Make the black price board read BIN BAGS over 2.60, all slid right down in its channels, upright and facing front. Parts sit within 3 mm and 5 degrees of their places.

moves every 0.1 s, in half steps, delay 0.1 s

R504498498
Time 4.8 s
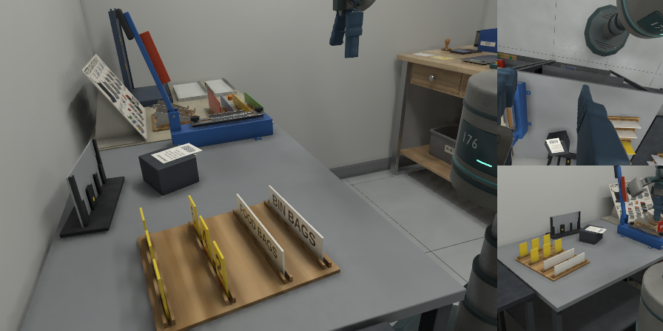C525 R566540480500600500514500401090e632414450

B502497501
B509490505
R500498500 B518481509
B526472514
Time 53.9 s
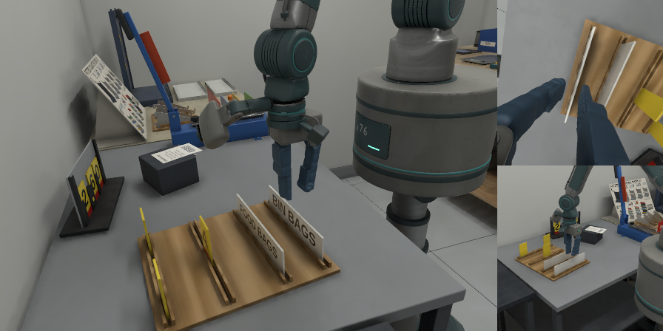C525 R516589394500600500408500462026e552441425

R505554502
R508538503
R506518504
hold
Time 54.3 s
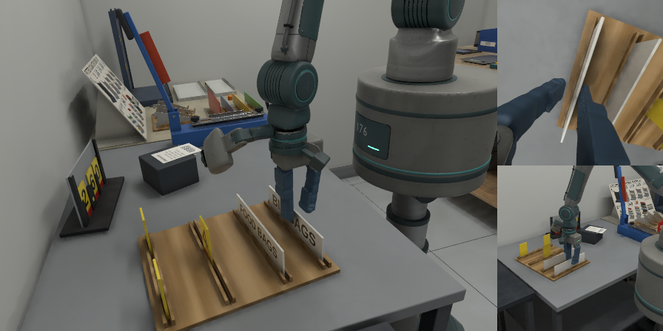C525 R517600394500600500408500461026e548449420

hold
R502498504500500500480
hold
hold
hold
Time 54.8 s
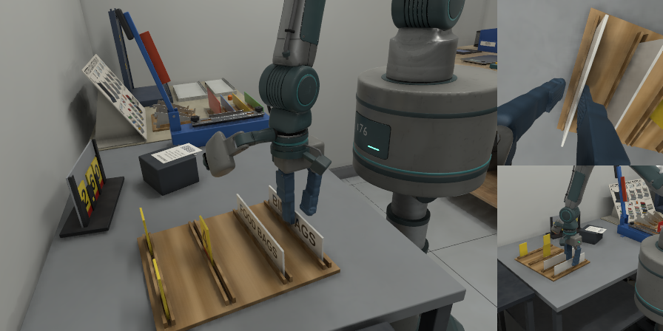C525 R518601394500600500408500461024e547449420

R501496502
hold
hold
hold
R501482502
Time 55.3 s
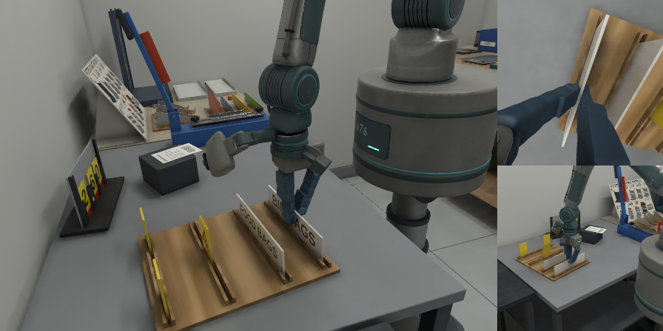C525 R518601394500600500408500462003e547449420

R501462502
R497430503498498501500
R493410508498492501500
R470404516498474501500
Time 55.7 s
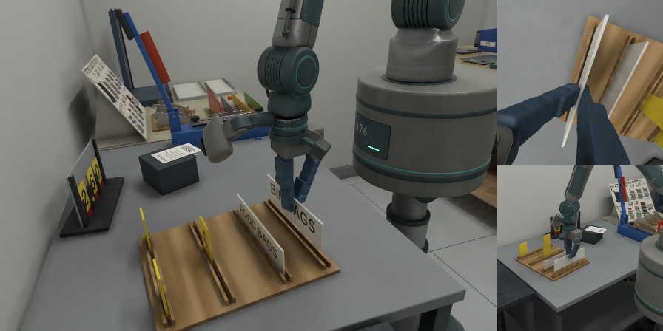C525 R517591394499600500408499461003e550444423

R444418523499456503500
R417446531500438504500
R406470536500428504500
R401484538501424506500
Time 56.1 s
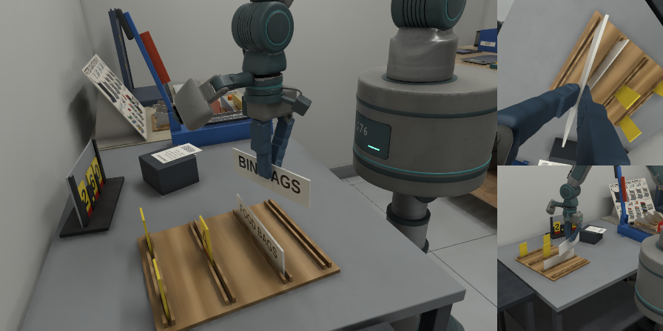C525 R504577399498600499427497431003e553436432

R401486538500422509500
R402486540501422508500
R402488540501422508500
R401488538501424508500
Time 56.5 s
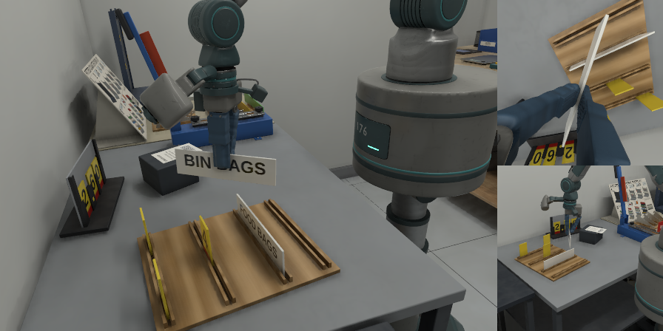C525 R481575408494600497482496402003e543440440

R401488538502424510500
R401486538503422512500
R401486538505422511500
R401486538505424511500
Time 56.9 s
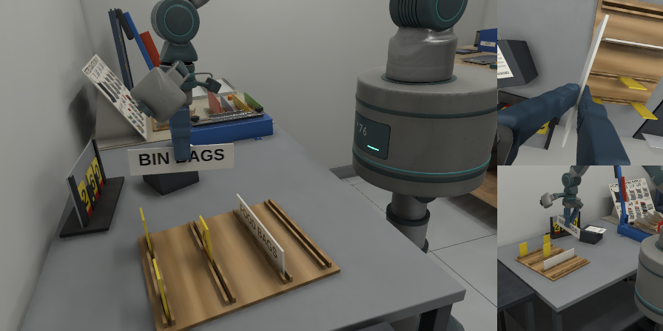C525 R460573415490599495537499407003e534446445

R401488538505424511500
R403488537507424510500
R403488537508422512500
R403486537508424514500
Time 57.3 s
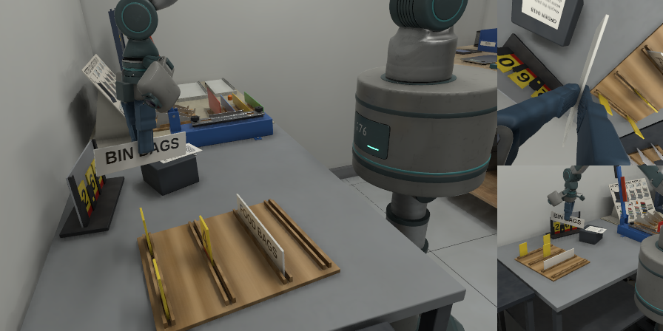C525 R442571422488599493576505435003e528453449

R401486538508424514500
R402486535510424513500
R405488536510426513500
R419490530508438512500
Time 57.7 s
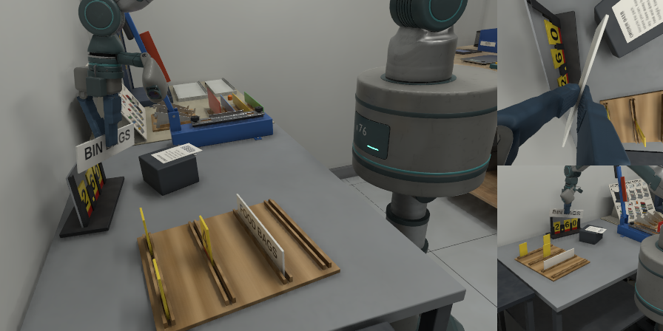C525 R421569430484598491598514485003e519466454

R438492523507452510500
R465492514506470508500
R484494507502484505500
R495494502502494504500
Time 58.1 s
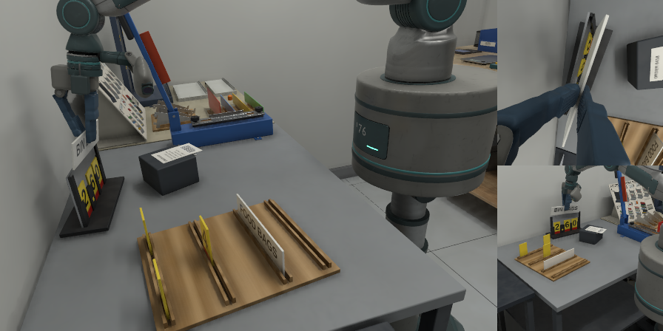C525 R409567434482598490597520517003e512480457

hold
hold
R504498498
hold
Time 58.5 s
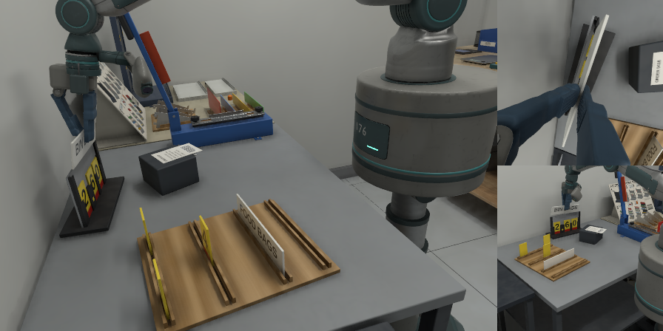C525 R408567434481598490596520517003e512481457

hold
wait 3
R508496499
hold
R505496498
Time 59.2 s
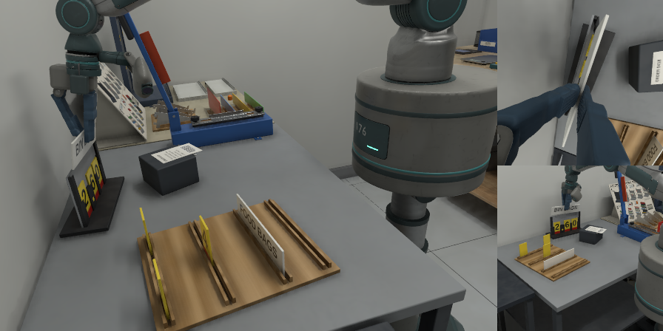C525 R409568434481598490596520517003e512480457

hold
hold
R500502500502500499500
R497508499504500500500
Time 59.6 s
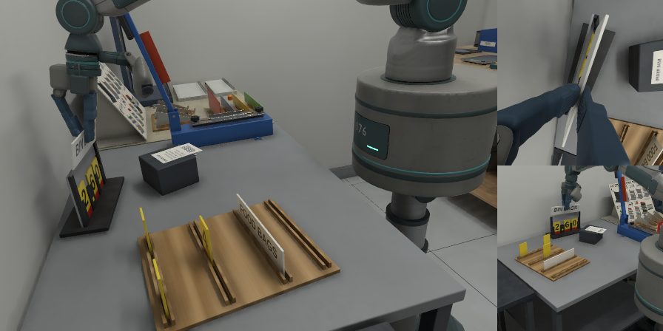C525 R408568434481598491596520517003e512481456

R493512499
R492508497
R493502499
R496498500
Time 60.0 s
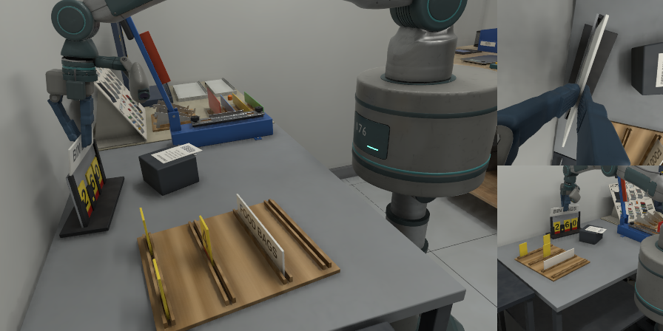C525 R406570434481598492596520518003e511487455

R497498508
R498498516
R499498518
R501498513501502502500
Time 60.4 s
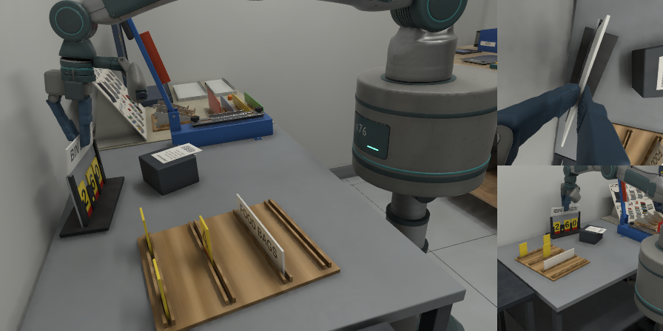C525 R405570436482598492597519517004e510490456

R502504504503502503500
R499508498508502503500
R497512497
R494512496503500503500
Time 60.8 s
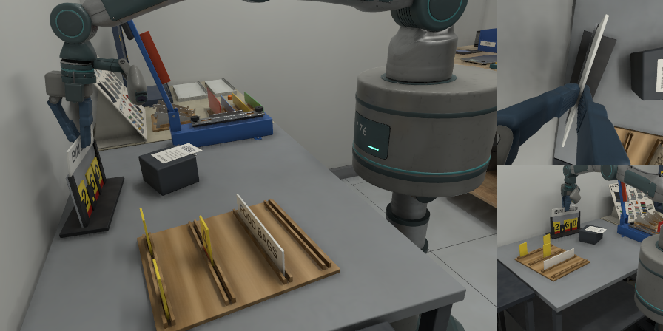C525 R405572436481598496597519516004e510493455

R494514496
R498520496
R501526497
R501526497499500503497
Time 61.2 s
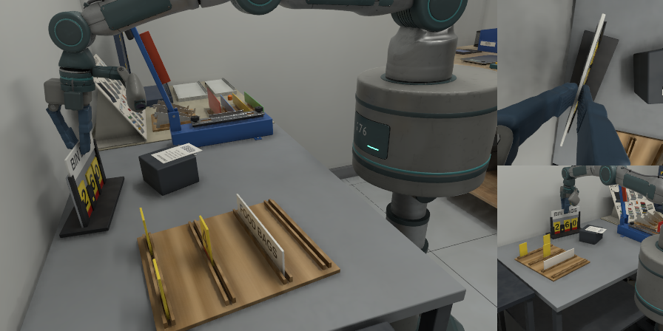C525 R404575436481598497597519516006e509497455

R502524499
R500518500
R502510499
hold
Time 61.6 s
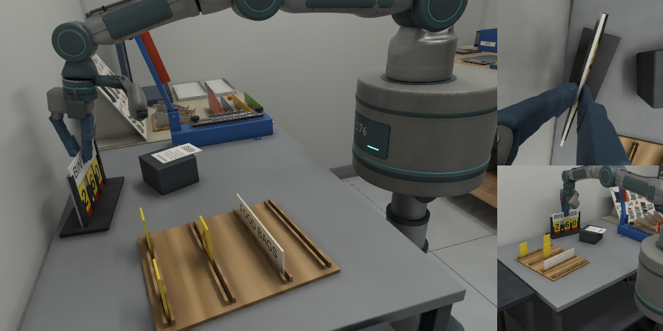C525 R404580436481598497597519516006e509500455

hold
hold
hold
R504496500500500500500
hold
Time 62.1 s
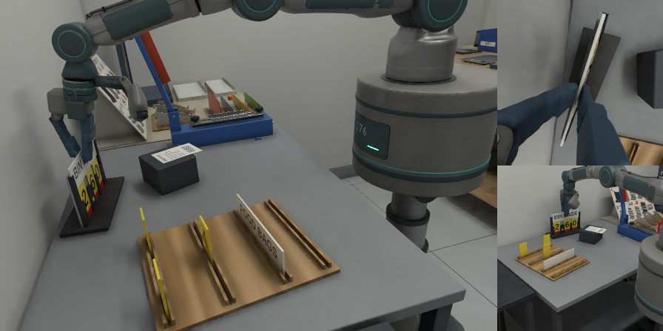C525 R404580436481598497597519516006e509499455

hold
hold
R504498500499500503520
hold
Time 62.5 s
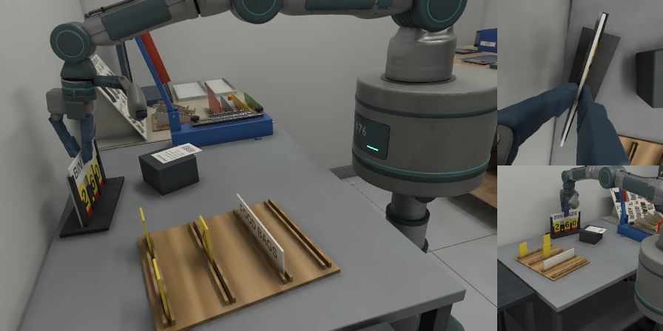C525 R404580436482598497597518516006e508501455

hold
hold
R507492501
R509484500499500503500
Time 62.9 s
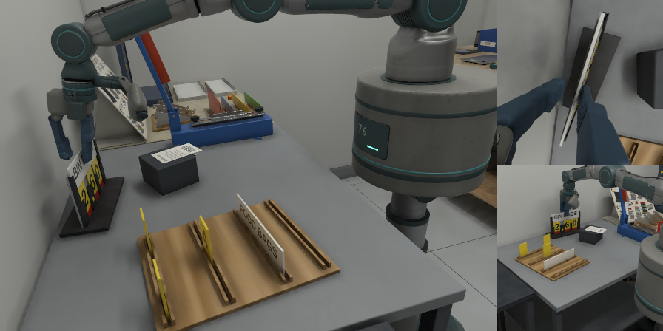C525 R404580436481598497597519516026e509500455

R513468501
R521444504
R536430506
R560434511
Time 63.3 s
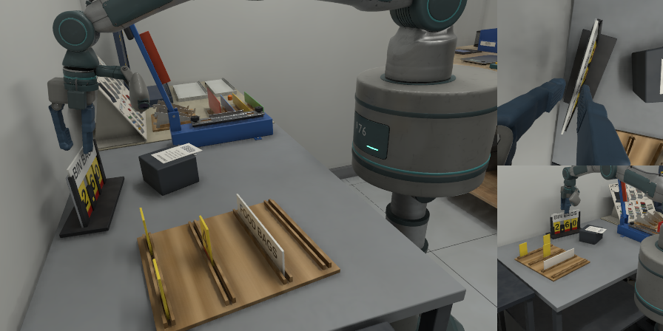C525 R407571436480598496597520516026e512484456

R584448515
R593458517
R588466515
R569476513
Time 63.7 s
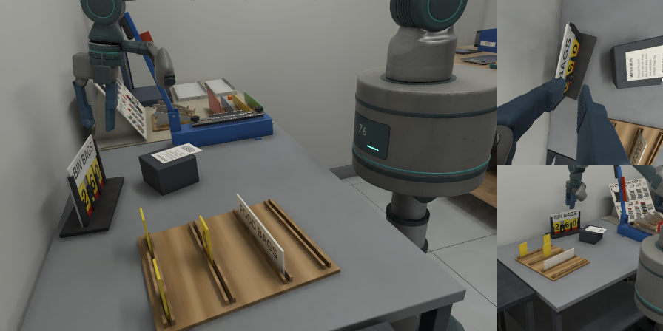C525 R422562439479598496596521516026e520462457

R547484507
R528492505
R516494502
hold
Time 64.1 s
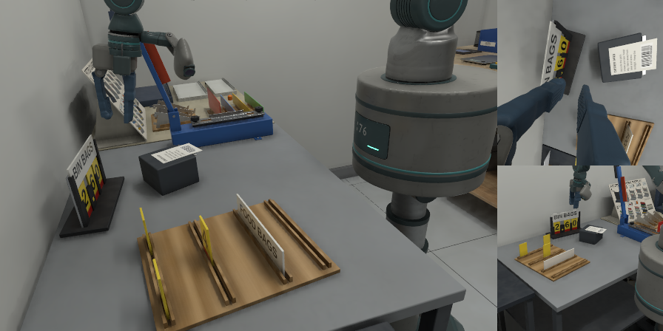C525 R430560441480598496597520516026e527452458

hold
hold
hold
hold
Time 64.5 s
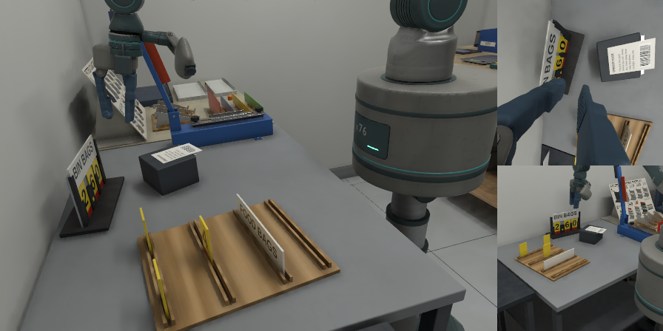C525 R431560441480598496597520516026e527451458

hold
hold
hold
hold
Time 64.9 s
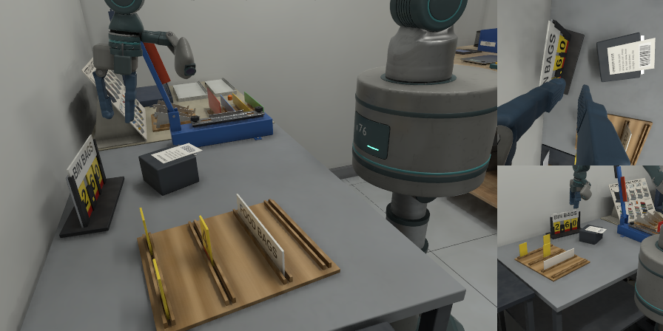C525 R431560441481598496597520516026e527451458

done
